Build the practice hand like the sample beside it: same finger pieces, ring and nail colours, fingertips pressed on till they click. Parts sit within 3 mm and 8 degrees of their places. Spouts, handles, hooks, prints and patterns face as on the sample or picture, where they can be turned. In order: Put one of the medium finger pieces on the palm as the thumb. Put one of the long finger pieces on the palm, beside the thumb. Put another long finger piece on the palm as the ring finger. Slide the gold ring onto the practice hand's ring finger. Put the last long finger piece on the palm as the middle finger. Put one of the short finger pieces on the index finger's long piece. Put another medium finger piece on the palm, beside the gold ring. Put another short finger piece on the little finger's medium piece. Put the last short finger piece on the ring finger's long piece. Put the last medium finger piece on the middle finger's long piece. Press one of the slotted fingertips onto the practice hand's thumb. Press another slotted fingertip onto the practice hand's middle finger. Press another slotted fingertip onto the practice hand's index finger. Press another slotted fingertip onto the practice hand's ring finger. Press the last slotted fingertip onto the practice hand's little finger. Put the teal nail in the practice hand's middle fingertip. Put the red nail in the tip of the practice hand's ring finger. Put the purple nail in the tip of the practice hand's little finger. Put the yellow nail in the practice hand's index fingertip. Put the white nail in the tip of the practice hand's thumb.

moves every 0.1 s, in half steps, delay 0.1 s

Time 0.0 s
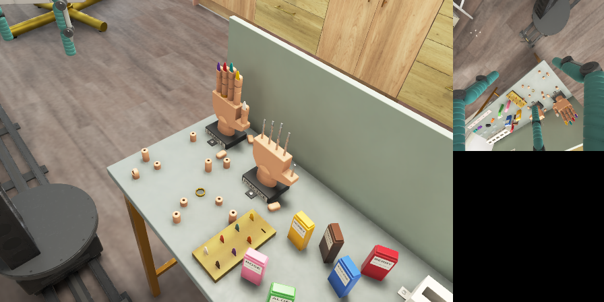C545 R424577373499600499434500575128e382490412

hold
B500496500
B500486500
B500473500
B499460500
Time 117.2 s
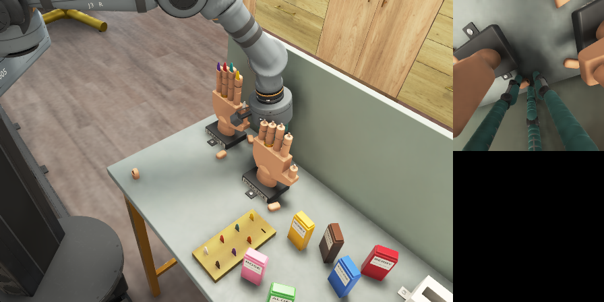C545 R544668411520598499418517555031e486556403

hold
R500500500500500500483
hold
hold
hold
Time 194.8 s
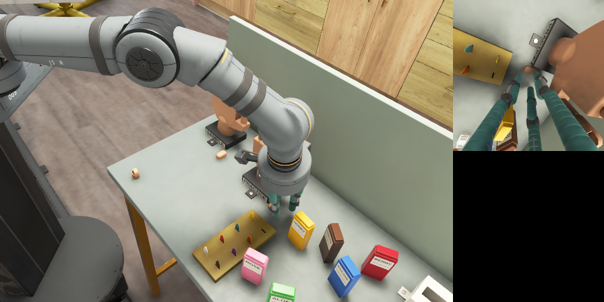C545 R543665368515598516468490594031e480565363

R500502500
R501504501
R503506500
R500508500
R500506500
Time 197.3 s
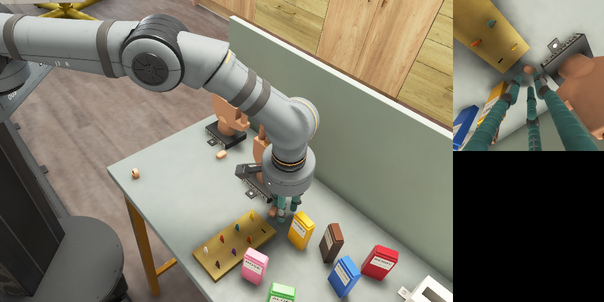C545 R544666365513599512432500574032e482568365

R506504495494470497500
R504506496497482497500
hold
hold
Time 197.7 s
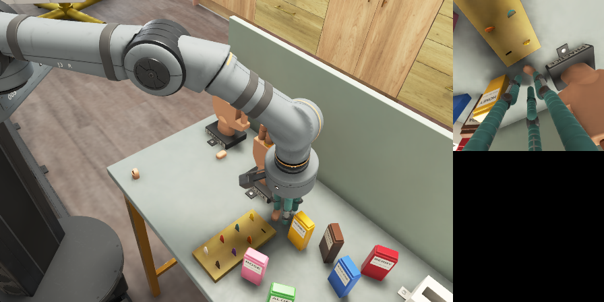C545 R545666365513599512420503560031e482570365

R500496500
R497488500499502501500
R493484498498510504500
R485486498498520510496
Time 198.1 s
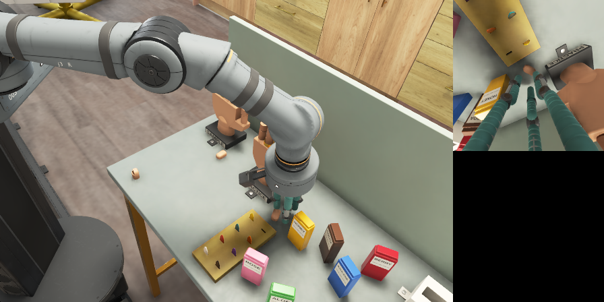C545 R544664364512599511421503561031e482569365

R480492499498524513500
R480498499498524513500
R483498496498520510500
R487498498498516507500
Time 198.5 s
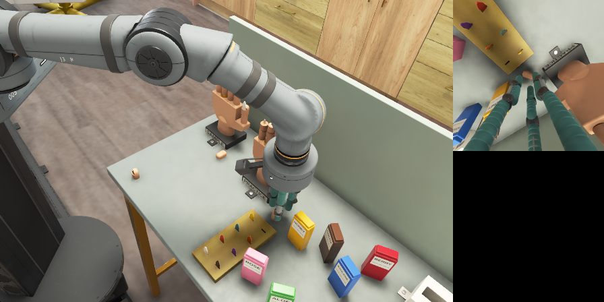C545 R540663364505600508433497574027e483566366

hold
R499500501500502503500
hold
hold
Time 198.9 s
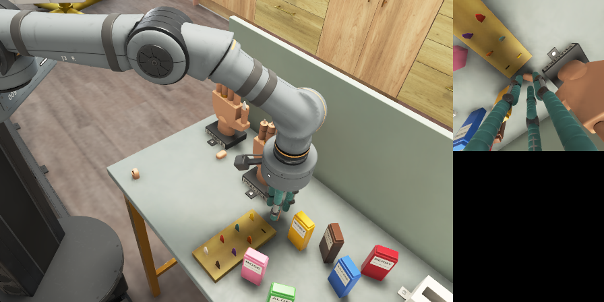C545 R539663364503600507437496578027e483566367

hold
hold
hold
R501510499501502501500
R501518499504502504500
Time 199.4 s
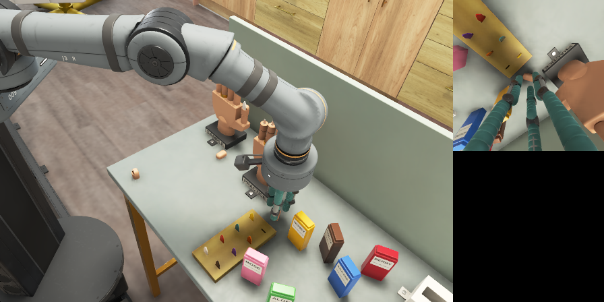C545 R539663364503600508437496578027e483566367

R501522499504502504500
R500524500
R500520500
R501514499
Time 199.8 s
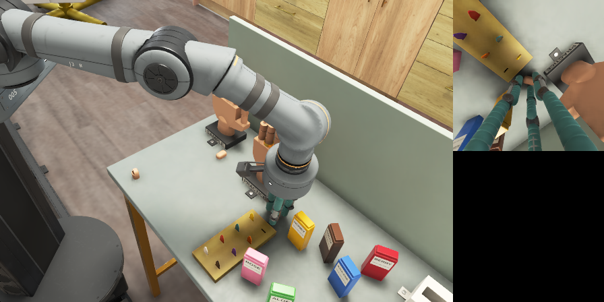C545 R539668364500600510438492578027e484573367

R500510500
hold
hold
R500498500501500499487
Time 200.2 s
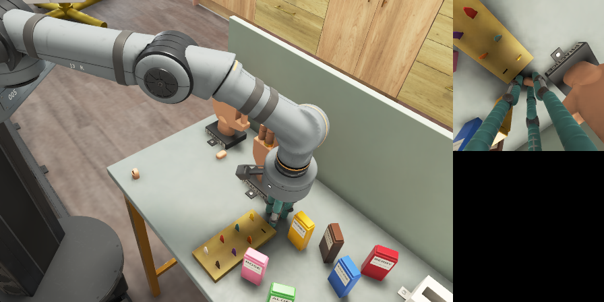C545 R539669364500600510438493578027e485575368

hold
hold
hold
hold
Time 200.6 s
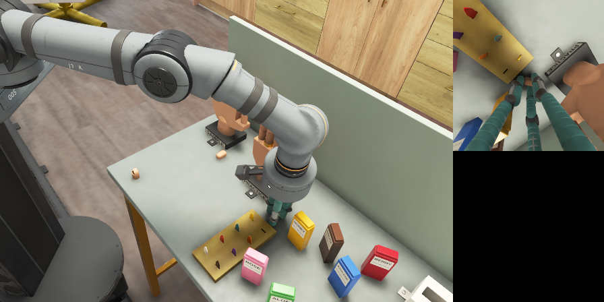C545 R539669364501599510438492578021e484575367

hold
R500500500500500500492
hold
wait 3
R500484500
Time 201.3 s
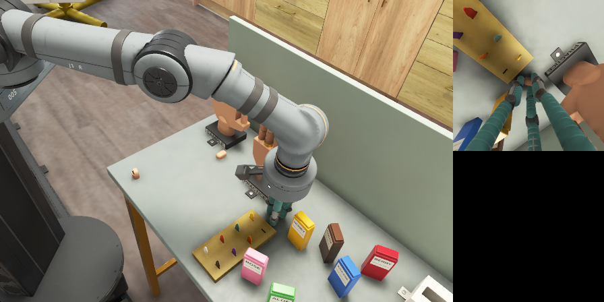C545 R539669364501599510438492578020e484575367

R501468499
R497452497499498501500
R493446495496496498500
R488442490492492494500
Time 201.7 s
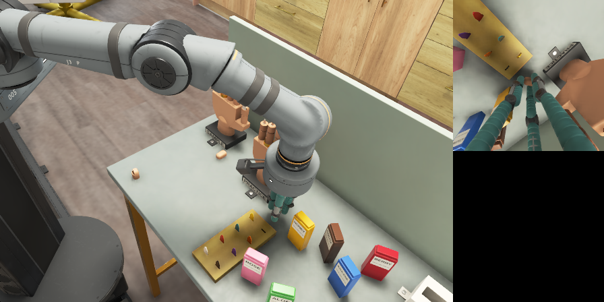C545 R539663363501600510438493578020e484569367

R480446481486486491500e465420491
R470460470478478485500
R462478464470472482500
R460494471465468483500
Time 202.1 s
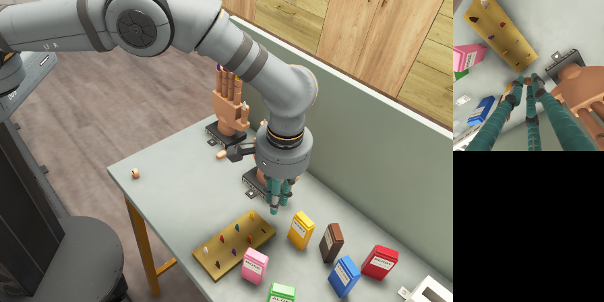C545 R535652359509600499430507571020e477552365

R462504486462468483500
R464510503461468484500
R467512514460468486500
R468516521457470488500
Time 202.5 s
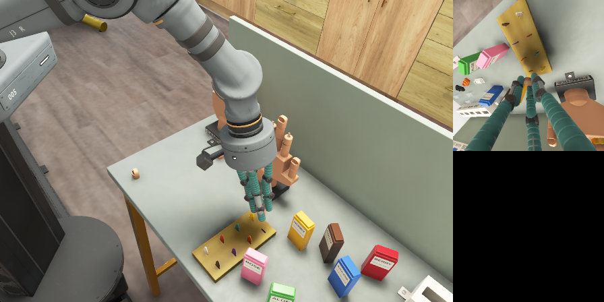C545 R527652355525594477418534546020e465542370

R469518528456472491500
R475518534456472491500
R474518540454472491500
R474518543452476492500
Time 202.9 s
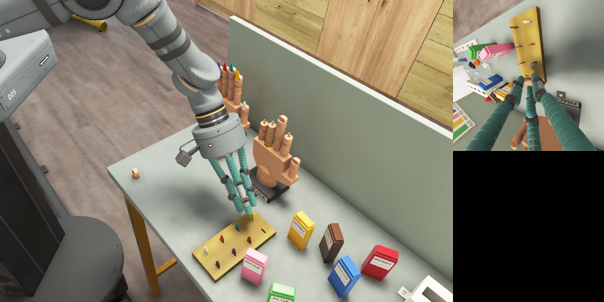C545 R521655361540580456414550513020e456550383

R474520543452478495500e477572581
R474522543453480497500e481576580
R474522540455482498500e491574582
R477522534460484498500
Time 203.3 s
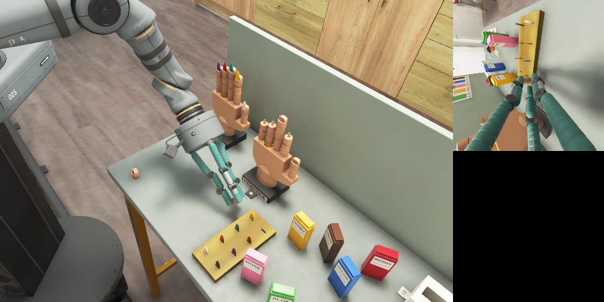C545 R515660370552559439417552480020e451565400

R481524526466490499500
R488522516479494501500
R494518508490498501500
R497512500
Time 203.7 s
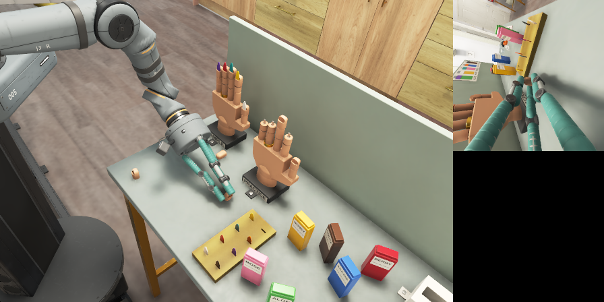C545 R511664377558543431420546461020e450579412

hold
R500500500
hold
hold
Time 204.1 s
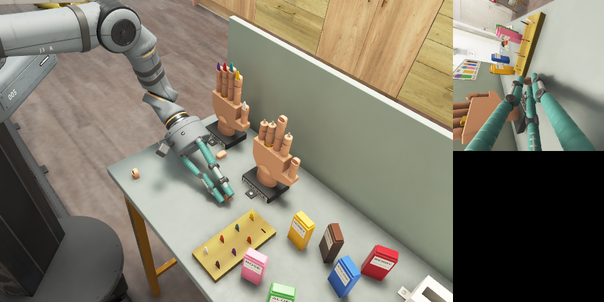C545 R511666377558542431420545460020e450581413

R500504500
R500506500
R500506500
R500506500
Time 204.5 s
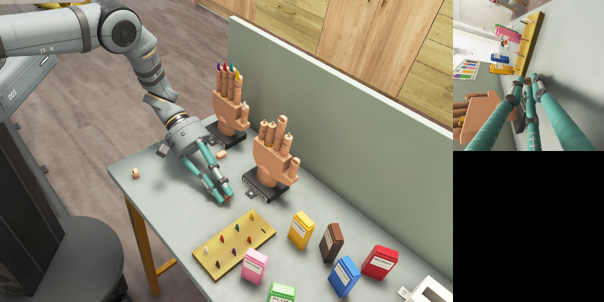C545 R511667377558542430420545460020e450581413

R500506500
R500506500
R500500500
hold
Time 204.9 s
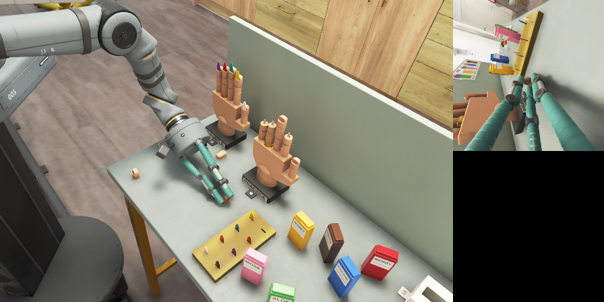C545 R511667377559541430420545460020e451582413

hold
hold
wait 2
R500500500500500500510
R500500500500500500506
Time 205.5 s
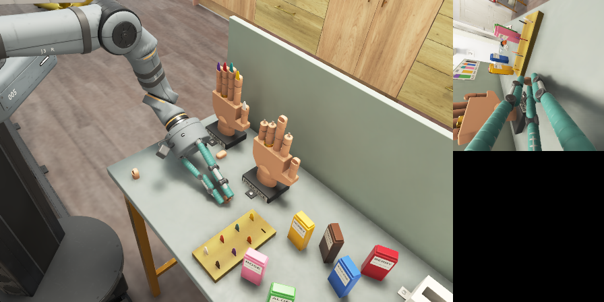C545 R511667377558542431420545460020e451582413

hold
hold
hold
hold
R501482501
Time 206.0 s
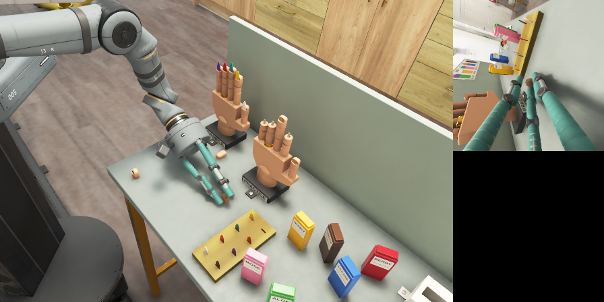C545 R511667377558542431420545460026e451582413

R501464501
R500448500508502503500
R500444497520504506500
R502456496534508510500
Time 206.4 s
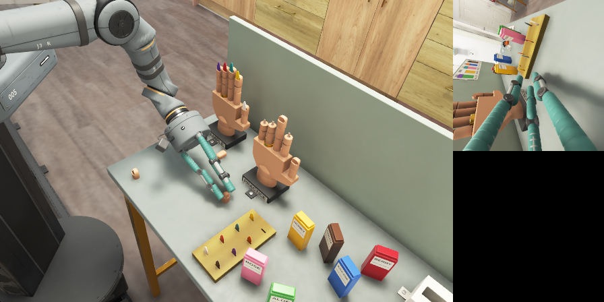C545 R511661377558544431420545461026e450574412

R502474496543512515504
R501486499549514518500
R501492499549514518500
R501496499547516519500
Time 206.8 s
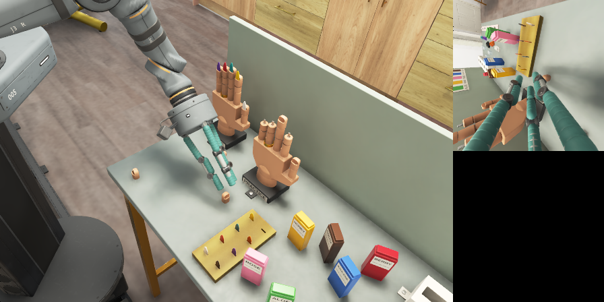C545 R511654376547568444413546482030e449553400

R499498499547518522500
R501500501547518522500
R501500501546520523500
R501500501546520526500e555466444
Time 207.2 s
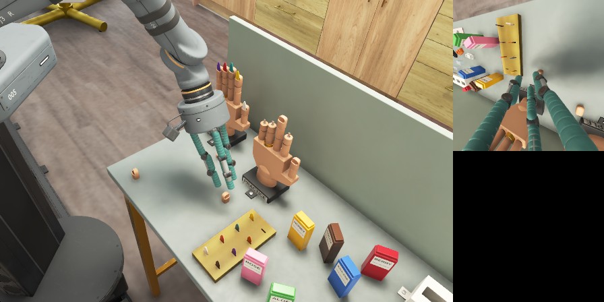C545 R510653376530590467406534508031e454540387

R501504501543520526500
R501510501539518524500
R501514504533516521500
R501520504519508512500
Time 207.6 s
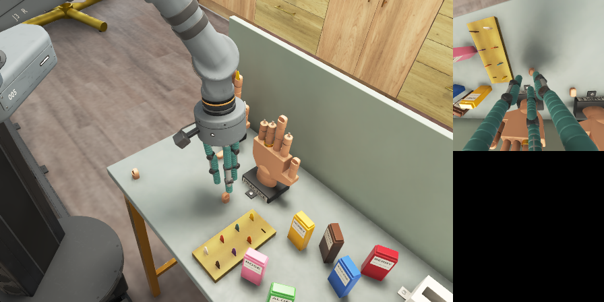C545 R510653376509599494405510529031e465536376

R500522503507502505500
R499514501
hold
hold
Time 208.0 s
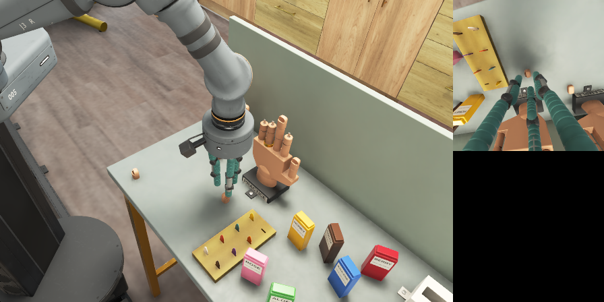C545 R510657376503600502406502534030e468540372

hold
hold
hold
hold
R506512503500498500500
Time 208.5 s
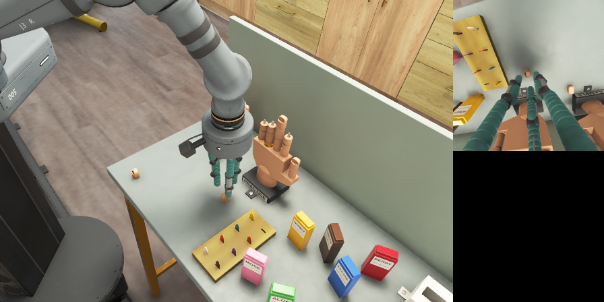C545 R510657376503600502406502534031e468540372

R511524506
R511534506500498500500
R506536503
R500532500
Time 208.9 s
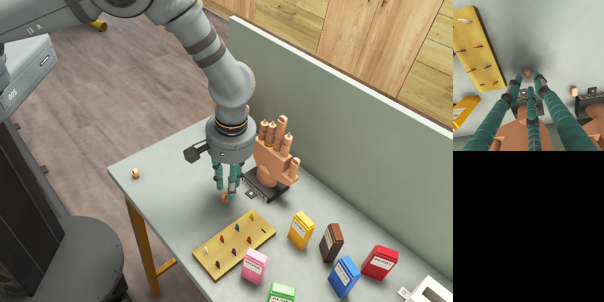C545 R512663377503600502405502532031e470544373

R499524499
R500514500
hold
hold
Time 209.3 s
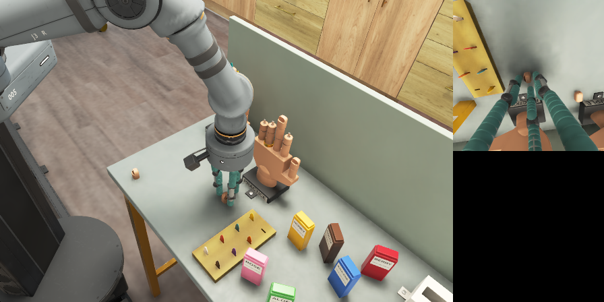C545 R512667377503600502405502532030e472548373

R500500500500500500478
R500500500
hold
hold
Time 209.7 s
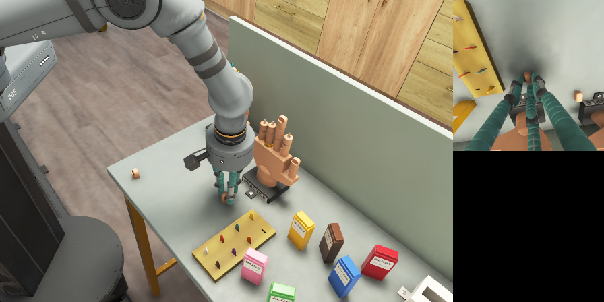C545 R512667377503600502405502532020e472548373

hold
hold
hold
hold
R500482500
